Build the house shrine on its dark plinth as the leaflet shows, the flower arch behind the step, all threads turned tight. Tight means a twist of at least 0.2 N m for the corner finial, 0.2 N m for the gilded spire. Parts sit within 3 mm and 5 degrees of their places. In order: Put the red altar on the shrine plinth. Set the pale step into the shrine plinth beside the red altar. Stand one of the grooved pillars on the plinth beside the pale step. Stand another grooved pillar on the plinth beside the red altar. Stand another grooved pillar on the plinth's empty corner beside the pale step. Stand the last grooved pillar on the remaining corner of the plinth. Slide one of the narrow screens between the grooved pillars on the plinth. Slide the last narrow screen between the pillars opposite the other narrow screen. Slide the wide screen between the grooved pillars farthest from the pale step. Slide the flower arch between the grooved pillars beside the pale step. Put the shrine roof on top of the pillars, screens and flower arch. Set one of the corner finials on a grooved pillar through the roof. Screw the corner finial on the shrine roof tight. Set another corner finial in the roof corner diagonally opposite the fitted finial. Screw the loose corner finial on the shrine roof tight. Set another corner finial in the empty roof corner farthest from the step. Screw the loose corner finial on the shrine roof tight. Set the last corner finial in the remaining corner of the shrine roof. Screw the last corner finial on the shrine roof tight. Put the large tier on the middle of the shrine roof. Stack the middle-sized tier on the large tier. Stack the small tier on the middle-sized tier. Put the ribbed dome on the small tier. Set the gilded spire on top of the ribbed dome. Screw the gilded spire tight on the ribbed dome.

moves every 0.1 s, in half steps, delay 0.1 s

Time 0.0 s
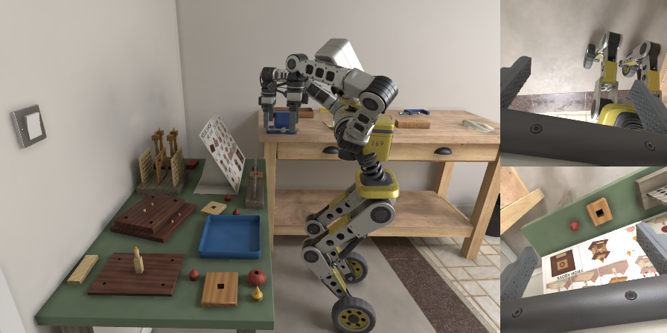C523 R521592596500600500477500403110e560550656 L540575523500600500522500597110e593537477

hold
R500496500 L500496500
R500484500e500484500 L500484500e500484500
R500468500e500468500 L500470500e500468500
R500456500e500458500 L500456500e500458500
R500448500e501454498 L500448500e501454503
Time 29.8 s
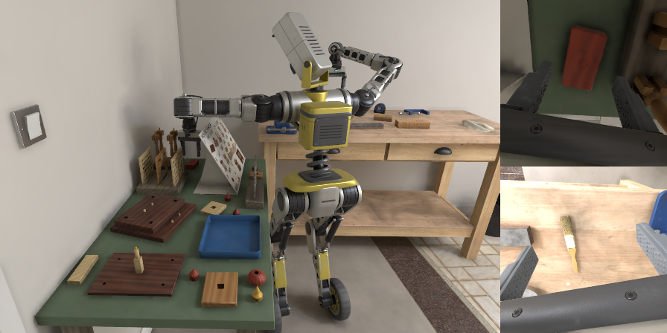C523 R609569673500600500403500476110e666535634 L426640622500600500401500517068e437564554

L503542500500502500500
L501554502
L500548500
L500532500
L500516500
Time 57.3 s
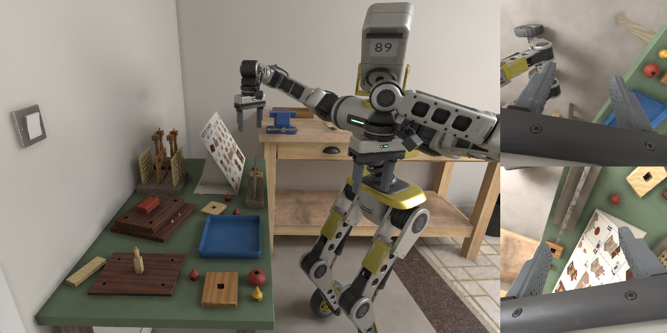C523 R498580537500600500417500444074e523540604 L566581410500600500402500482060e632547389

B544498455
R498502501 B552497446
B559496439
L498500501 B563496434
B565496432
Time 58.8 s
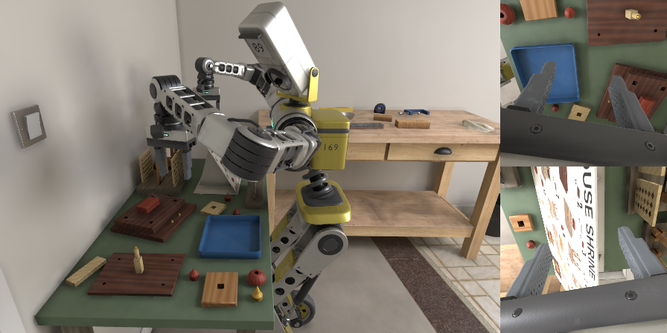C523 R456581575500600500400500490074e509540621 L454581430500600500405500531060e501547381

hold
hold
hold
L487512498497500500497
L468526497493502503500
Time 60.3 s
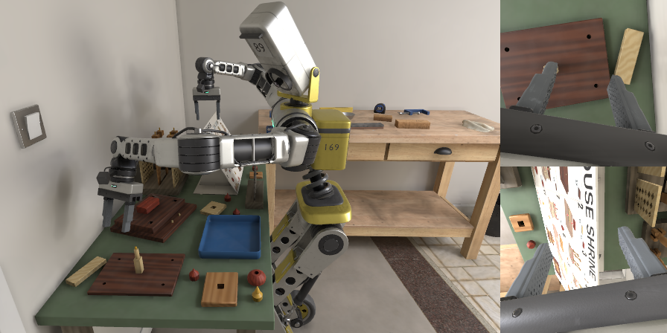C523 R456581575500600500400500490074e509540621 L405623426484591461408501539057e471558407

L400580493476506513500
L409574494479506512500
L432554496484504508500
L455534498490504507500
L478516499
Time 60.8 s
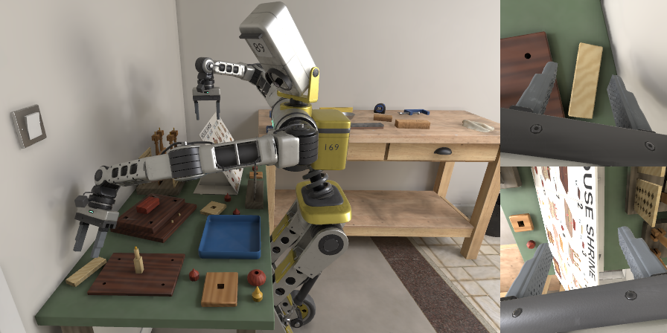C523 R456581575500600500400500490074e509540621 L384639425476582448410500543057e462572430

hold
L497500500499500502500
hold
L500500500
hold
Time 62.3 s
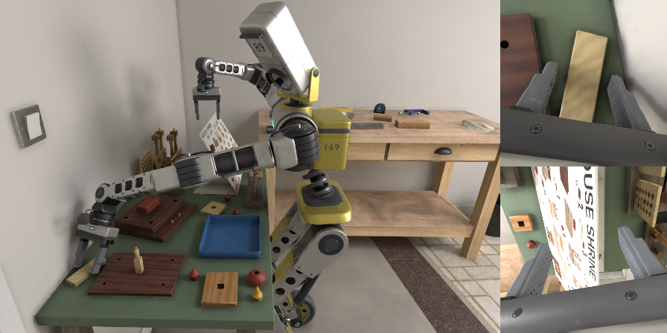C523 R456581575500600500400500490074e509540621 L383652424477581446408500538057e462583440

hold
L500500500500500500460
L500500500500500500460
L500500500500500500460
L500500500500500500490
L500500500500500500490
L500500500500500500490
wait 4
L500484500
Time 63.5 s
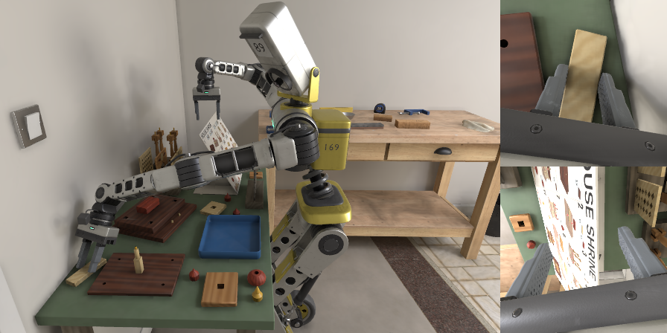C523 R456581575500600500400500490074e509540621 L383652425477581446408500538035e462583440

L500468503
L513454516500500503500
L526448533504498505500
L542450552504498508500
L558458573507496510500
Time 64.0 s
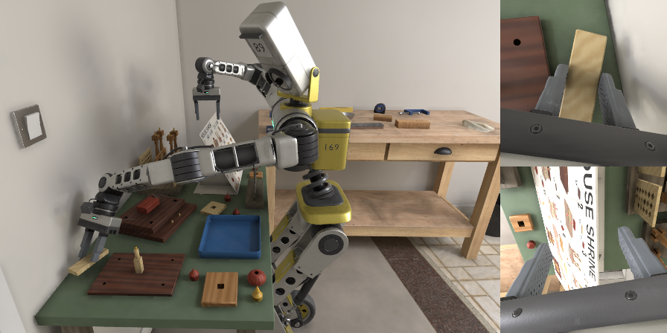C523 R456581575500600500400500490074e509540621 L386643428476581446408498538035e462574431

L568468587508496513500
L573472591507496515500
L573480594507496515500
L573486594507496515500
L575492595507496515500
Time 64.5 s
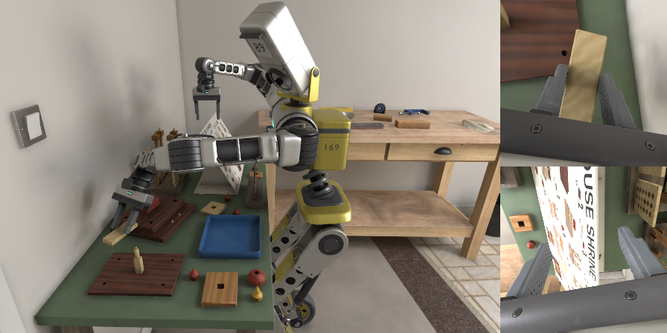C523 R456581575500600500400500490074e509540621 L406634453466580451408482535035e463564425

L575496595506494516500
L575498595506494516500
L573500594504496515500
L571504590504496515500
L567512582502496514500
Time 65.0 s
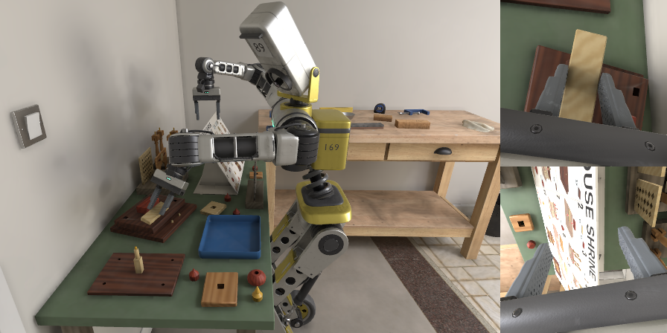C523 R456581575500600500400500490074e509540621 L424633475457577453410468530035e461565435

L549520562503498510500
L526528533501500506500
L507524510
hold
L500502500
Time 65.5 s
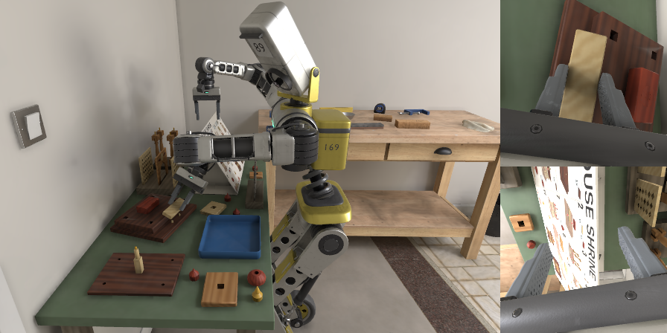C523 R456581575500600500400500490074e509540621 L435639489452574453412461528035e460570448

hold
L500500500
L500508500
L501522498
L501532498502498501500
L500532500
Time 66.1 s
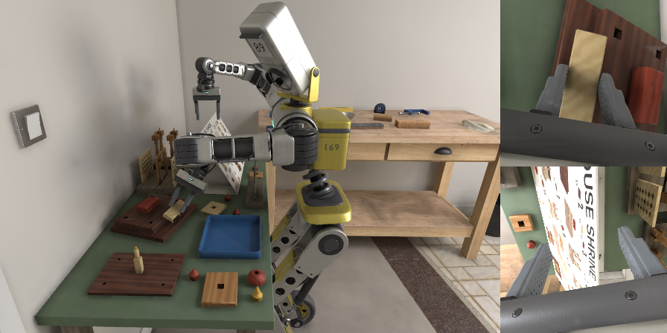C523 R456581575500600500400500490074e509540621 L435642488452574453412461528035e460573448

L500524500
L502512501
hold
hold
hold
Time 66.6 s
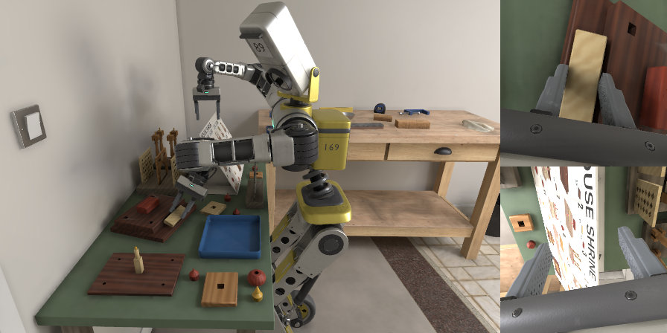C523 R456581575500600500400500490074e509540621 L435646488452574454412460527035e461575449

L500500500498500499513
hold
hold
hold
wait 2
R485500511500502500476 L500484500
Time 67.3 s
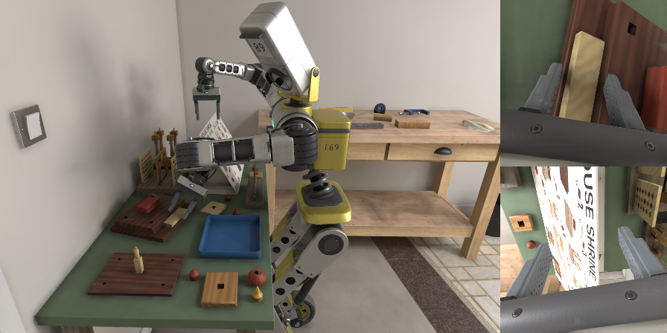C523 R456581575500600500400500490074e509540621 L435646489452574453412461528048e461575449

R464500523 L500466497503500500500
R436502543500504500500 L504442483505498496500
R410504561500506500500 L510424465510496493500
R396512571500506500500 L516418443515494489500
R392522573500506500500e445496466 L522422425519492484500
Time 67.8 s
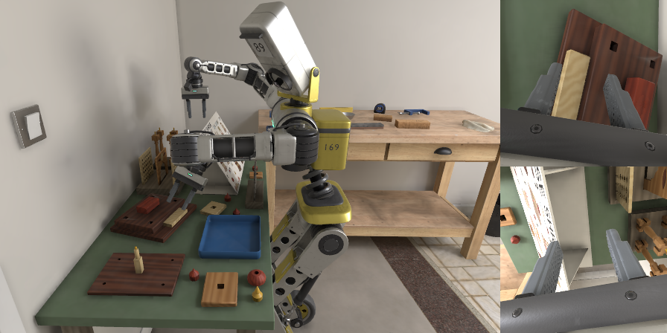C523 R440581585501600500400501494050e504540619 L436632484456579457410463524048e460567442

R391536570502506501500 L526424415521490481500
R395546568500506503500 L527426416521492481500
R410548561500506503500 L523434426520494482500
R424540552 L521442436516494484500
R434534544500504503500 L521444436516494484500
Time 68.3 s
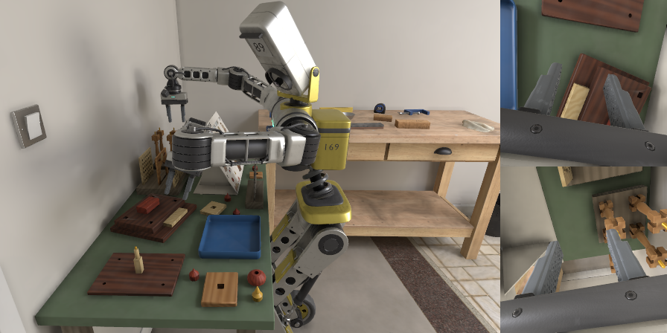C523 R412592604501600499400501499050e483544605 L444611461473592472404475511048e472555406

R447528533 L524436429517494483500
R462520522502502501500 L524426421521494481500e578480418
R480508511 L526422418522496479500
R495502504 L528424419522498479500
L526428425519498479500
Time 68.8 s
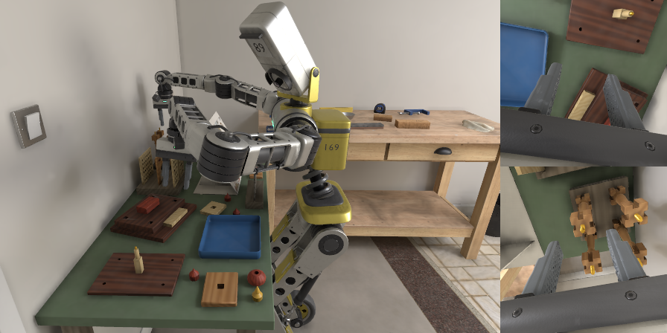C523 R404597610501600500400501501050e474550594 L450592441490599490401490504048e492552386

L522436435517498483500
L515454452511498488500
L508474471506500492500
L504490488
hold
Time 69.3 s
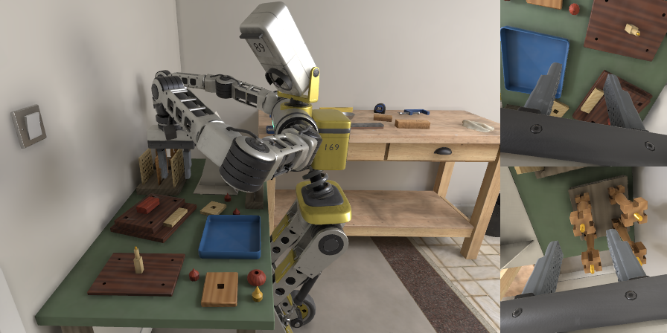C523 R404597610500600500400500501050e474550594 L454581430500600500400500503048e500552381

hold
R501514498
R501530498502502501500
R501550498
R501564498
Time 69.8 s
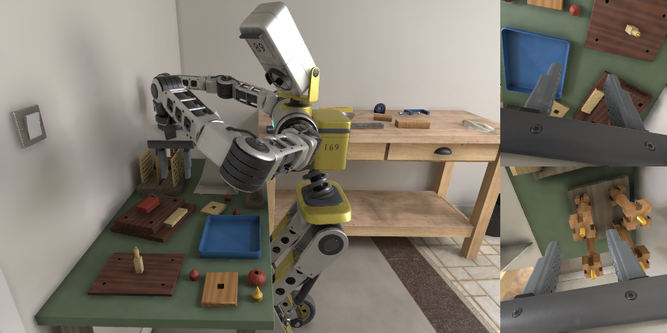C523 R404601609500600501400500502050e475550596 L454581430500600500400500503048e500552381

R500570500
R500568500
R500554500
R500538500
R500518500
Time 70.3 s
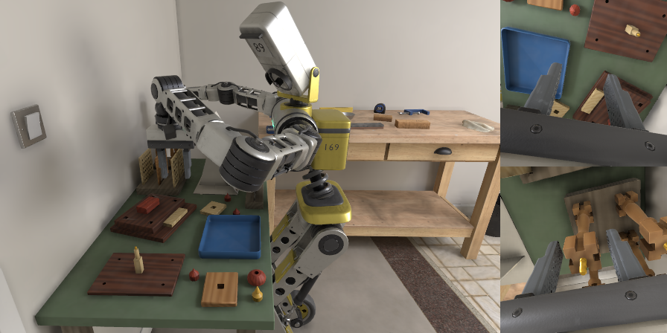C523 R404618609500600501400500502050e476558599 L454581430500600500400500503048e500552381

R500506500
hold
hold
R500500500500500500460
R500500500500500500460
R500500500500500500471
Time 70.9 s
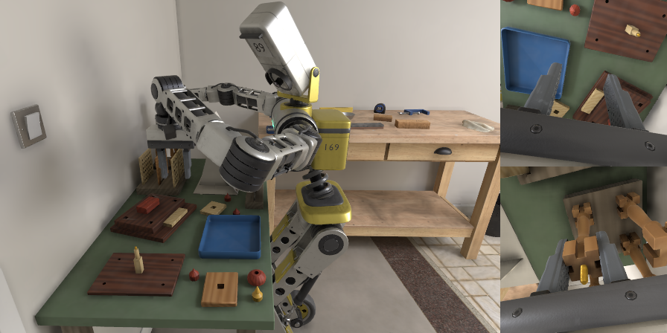C523 R404619609500600501400500502029e476559599 L454581430500600500400500503048e500552381

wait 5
R500480500
R501456498
R505422489
R514396480
R524378470e521432508
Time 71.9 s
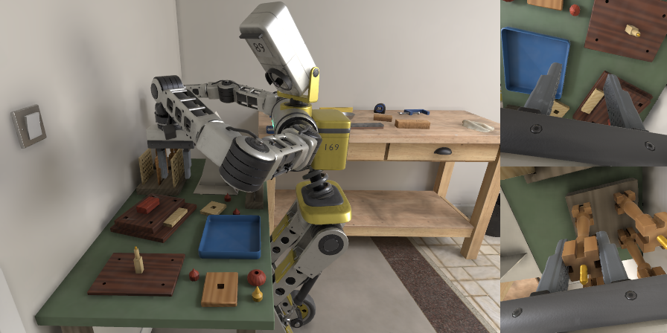C523 R405607608500600501400500502030e478551600 L454581430500600500400500503048e500552381

R531378460
R542390444
R553410429
R565444416
R568478411
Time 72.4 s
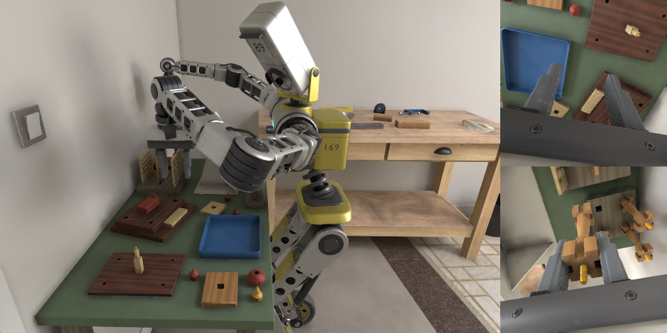C523 R416579594499600501400499502030e488537605 L454581430500600500400500503048e500552381

R555496429
R536500452
R517502476
hold
hold
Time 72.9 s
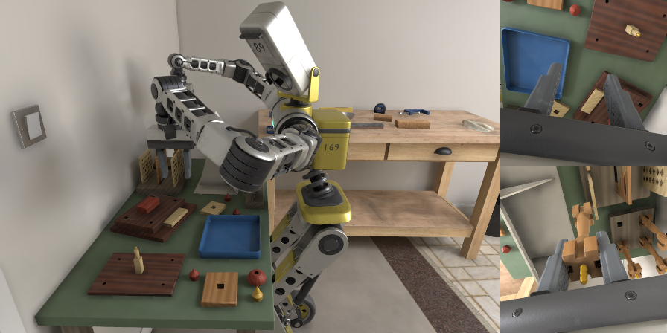C523 R427577580500600501400500502030e492536608 L454581430500600500400500503048e500552381

hold
B499500501
B497500511
B494500527
R500498497 L502500497 B491500545
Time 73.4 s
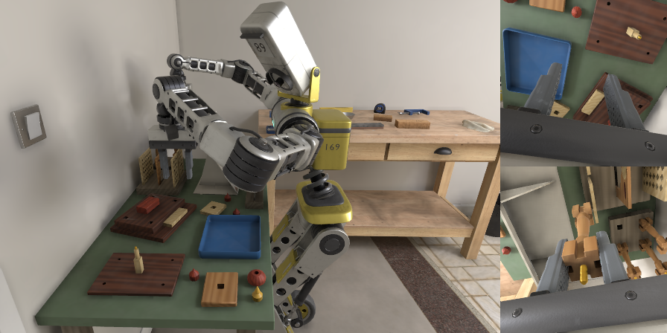C523 R425578576500600500400500499030e489536606 L458581427500600500400500500048e505552379

R499498494 B488499557
B487499561
B487499557
B490500547
B494500531
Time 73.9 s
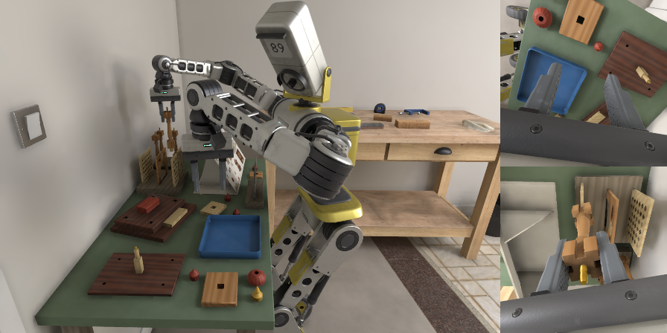C523 R419577549500600501402500478030e475536592 L482581410500600500402500479048e538552373

R500502503 B498500513
R498502504 L497500503
hold
hold
hold
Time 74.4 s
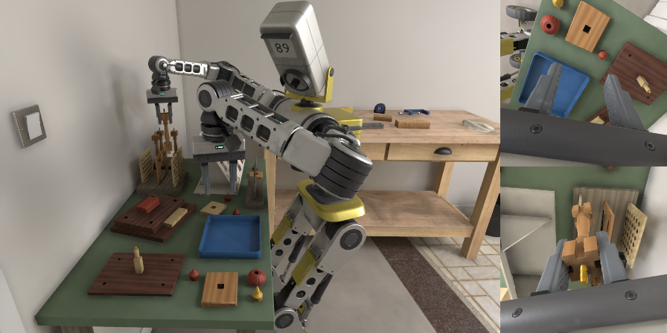C523 R418577546500600500403500476030e473536591 L484581409500600500403500477048e541552373

hold
R500500497
R500500484500504500500
R499502467500508500500
R499510439500514500500
R498518413500520500500
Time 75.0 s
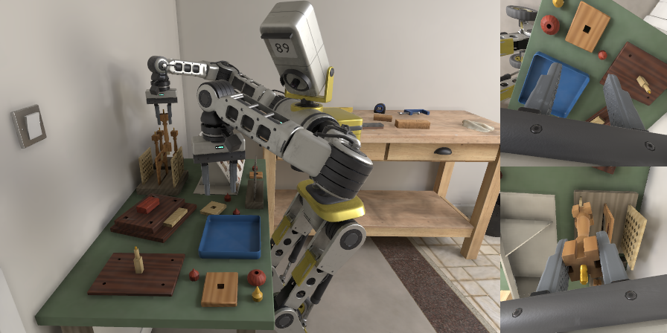C523 R418578543500600500402500479030e472535589 L484581409500600500403500477048e541552373

R497528396500522500500
R498538390498524501500
R498544388498524501500e472502419
R497542389498524501500
R496542389500524500500
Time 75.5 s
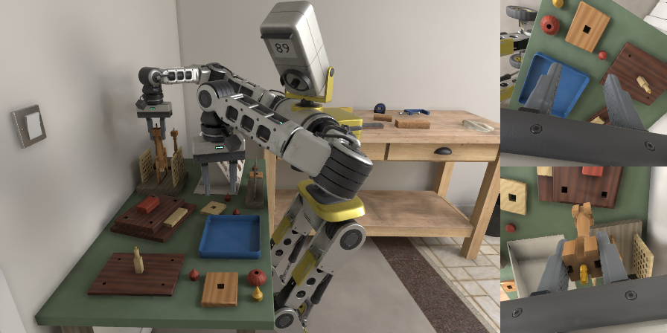C523 R417586516500600500400500499030e464535570 L484581409500600500403500477048e541552373

R496542389500524500500
R496542389498524501500
R498544390498524501500
R498552403498522501500
R498558422498518501500
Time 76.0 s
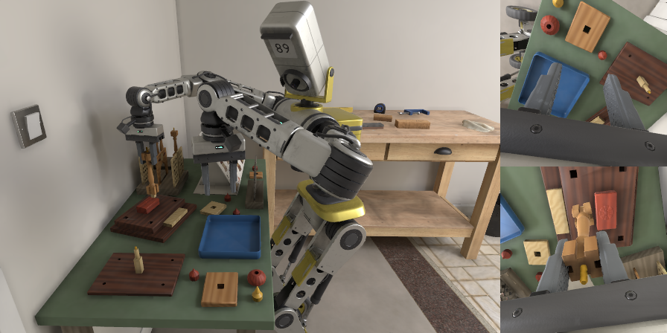C523 R417599483501600500403501524030e460544538 L484581409500600500403500477048e541552373

R496550454
R499538483501504502500
R499520498
R500506500500500500500
hold
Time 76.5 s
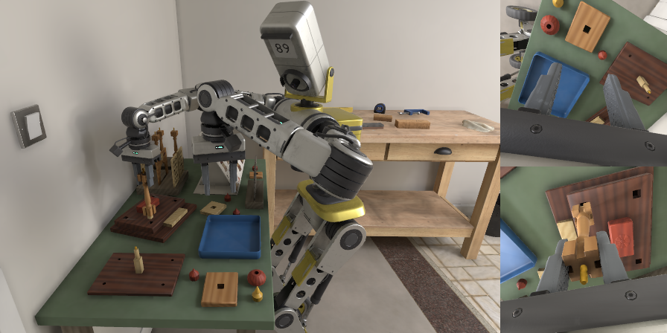C523 R416609475500600500405500531030e460549531 L484581409500600500403500477048e541552373

hold
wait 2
R498510501
R497520500
R497530500
R500530500501500502500
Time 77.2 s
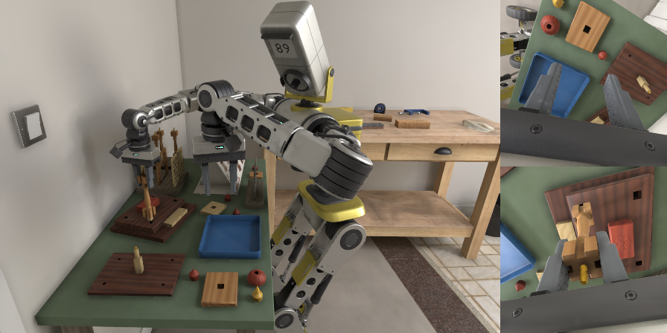C523 R416612475500600500405500530030e460551531 L484581409500600500403500477048e541552373

R500528500
R500522500
R500514500
hold
hold
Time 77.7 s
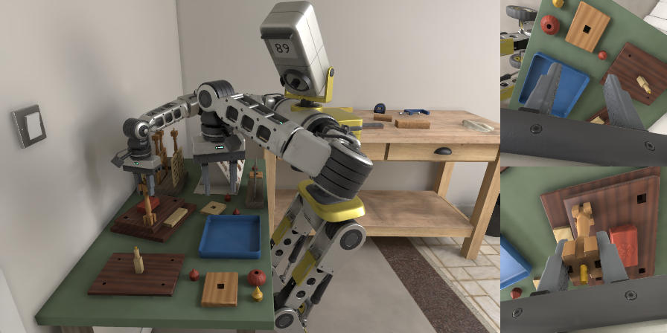C523 R416617475499600501405499530030e460553531 L484581409500600500403500477048e541552373

R500502500500500500517
hold
hold
hold
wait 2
R500482500
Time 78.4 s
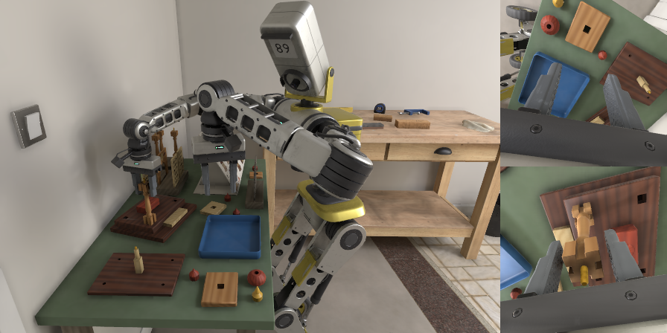C523 R416618475499600501405499530047e460554531 L484581409500600500403500477048e541552373

R500462500
R501430504
R507410515e507444512
R521418547e503436560
R535440580e500442604
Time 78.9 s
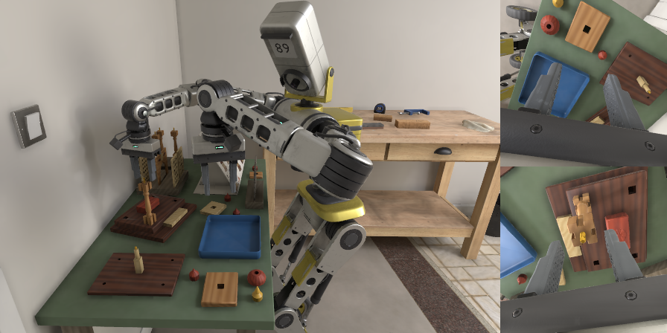C523 R417602477499600501405499530047e461546533 L484581409500600500403500477048e541552373

R543458602e505452626
R548464611e515460628
R549468613e525470625
R549470613e534478620
R549470613500500497500
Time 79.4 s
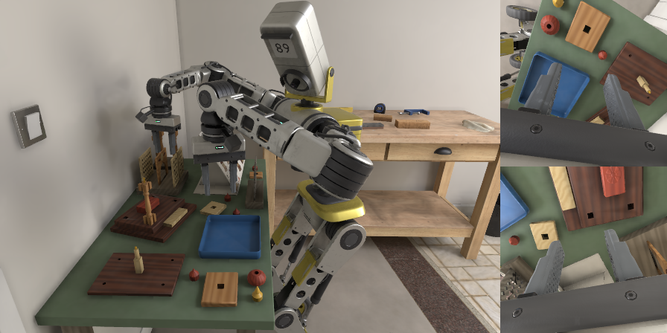C523 R430590508499600500405499530047e466532571 L484581409500600500403500477048e541552373

R549468613
R550470614
R549472613
R546476610
R543482602e562526581
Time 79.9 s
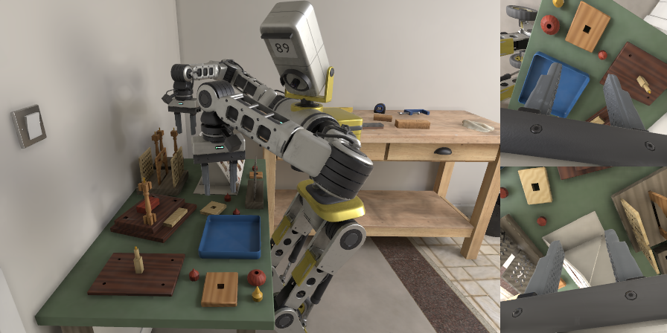C523 R443582537499600500405499530047e480535599 L484581409500600500403500477048e541552373

R534492579
R524498551
R510500525
hold
hold
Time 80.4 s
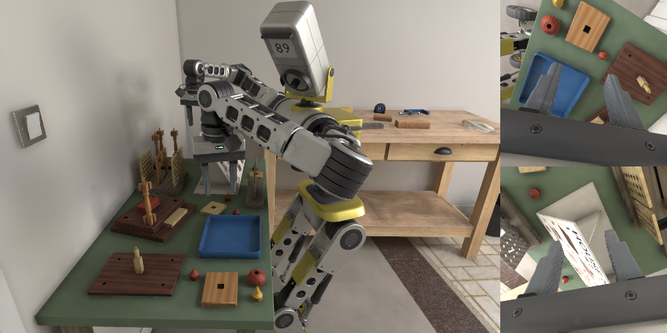C523 R449581550500600500405500530047e488540608 L484581409500600500403500477048e541552373

hold
B498500497
B490500488
B477500475
R505498503 L503498503 B464501461
B454502449
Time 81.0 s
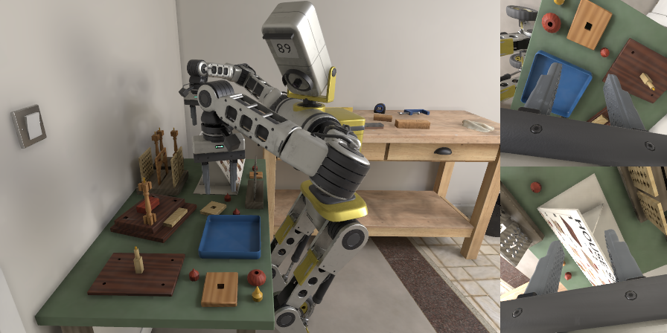C523 R457581556500600501406500535047e504540615 L485582414500600500402500482048e541552376

B445503439
R501500501 L500500500 B439504432
B436504429
R502500501500502500500 B436504428
R498500499 B438504430
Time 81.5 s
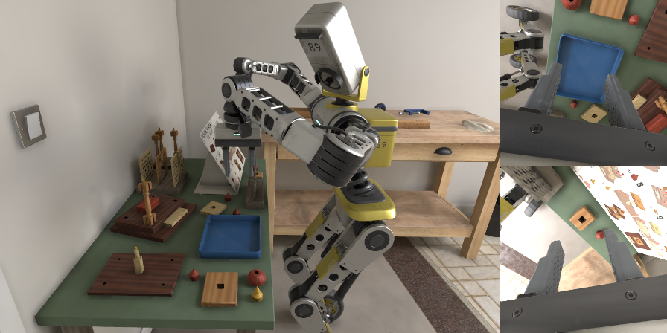C523 R505581583500600500418500557047e566540628 L497581438500600500400500506048e542552388

B442504435
B449503443
B458502453
B469501466
R496500498 B482501480
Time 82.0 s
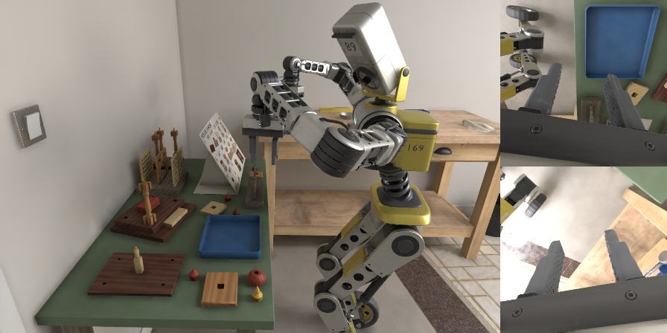C523 R548581595500600500431500573047e610540628 L512581455500600500403500526048e544552396

L498502499 B495500491
R494502498500498500500 L497502497 B505500492
R496502501 B513500483
L499500502 B519500470
R499500502 B525499459
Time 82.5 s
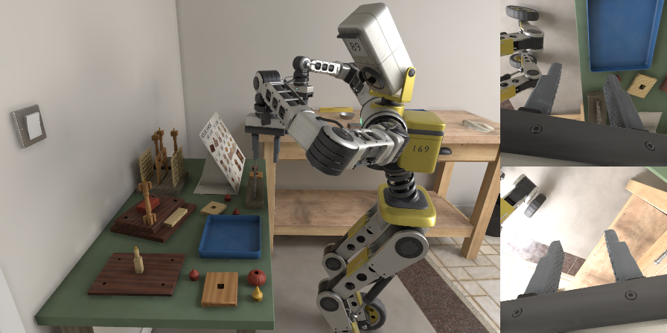C523 R555581598500600500435500576047e620540628 L511581460500600500405500532048e541552400

B531498449
R501502502 B537498441
L499500504 B542497434
B545497428
B548497424
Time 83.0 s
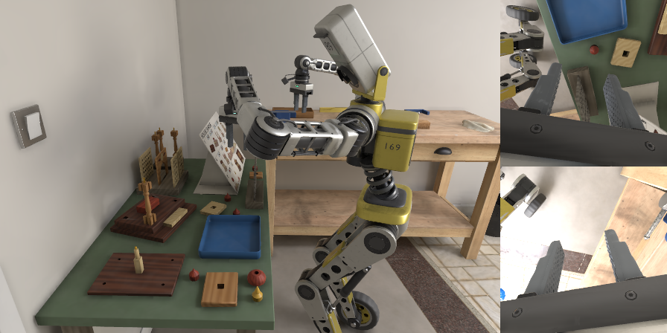C523 R559581616500600500451500587047e629540632 L489581490500600500413500550048e506552425

R502500500500502500500 L500500500 B549496421
B550496421
B549496422
B547497425
B544497429
